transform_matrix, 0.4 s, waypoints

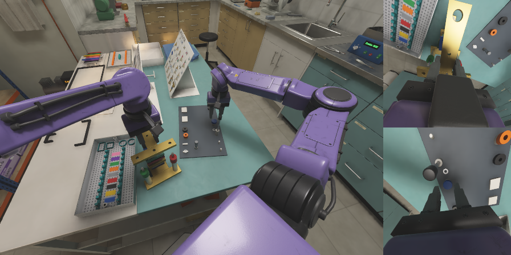R 442 -481 87, 0 0 -100, 65 76 0, 34. L 430 -135 193, 0 0 -100, -16 -99 0, 34. Base. Head -40 49. Camera 110 -51 600, 51 -42 -75, -64 -77 0
right matrix: -0.756 0.654 -0.004 0.442 0.654 0.756 0.003 -0.481 0.005 -0.001 -1.000 0.087; gripper: 0.034
left matrix: 0.986 -0.165 -0.001 0.430 -0.165 -0.986 0.000 -0.135 -0.001 0.000 -1.000 0.193; gripper: 0.034
base: 0.000 0.000 0.000
head: -0.698 0.850

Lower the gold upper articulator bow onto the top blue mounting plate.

right matrix: -0.756 0.654 -0.004 0.442 0.654 0.756 0.003 -0.480 0.005 -0.001 -1.000 0.088
left matrix: 0.986 -0.165 -0.001 0.421 -0.165 -0.986 0.000 -0.134 -0.001 0.000 -1.000 0.166; gripper: 0.026
base: 0.000 0.000 -0.001
head: -0.696 0.850
